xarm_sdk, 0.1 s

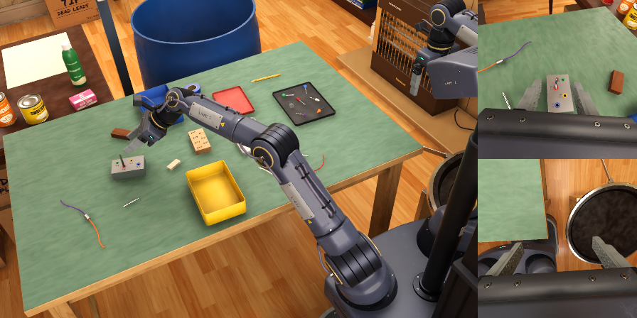R 356 -267 179, 0 0 -100, 0 -100 0, 110. L 644 572 126, 35 70 -62, 90 -44 1, 50. Base. Camera -449 670 1017, 67 -26 -69, -44 -89 -9
right.set_servo_cartesian([356.0, -267.3, 178.9, 180.0, 0.1, 0.0])
right.set_gripper_position(850)
left.set_servo_cartesian([644.1, 572.5, 125.8, 179.4, -51.9, 64.4])
left.set_gripper_position(385)
base.move(0.0, 0.0, 0.0)

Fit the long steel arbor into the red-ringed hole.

right.set_servo_cartesian([356.1, -267.3, 178.9, 180.0, 0.1, 0.0])
left.set_servo_cartesian([636.8, 556.7, 146.7, 179.5, -51.8, 64.3])
base.move(0.2, 0.0, 0.0)
